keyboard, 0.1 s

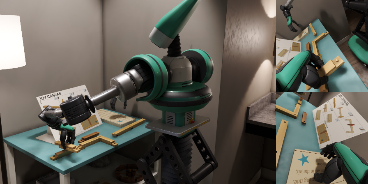R -124 567 1880, 0 100 1, -91 1 -40, 60, tips 15 9 124, 21 84 125, 4 84 125, -12 85 122, -27 87 109. L -351 603 1328, 0 100 1, -57 1 -82, 23, tips 15 -24 125, 21 -63 126, 4 -62 125, -12 -59 122, -28 -58 109. Base. Camera 676, 0 23 97, 100 -1 0

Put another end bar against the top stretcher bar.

L> a6 f6 s15 e3 x15
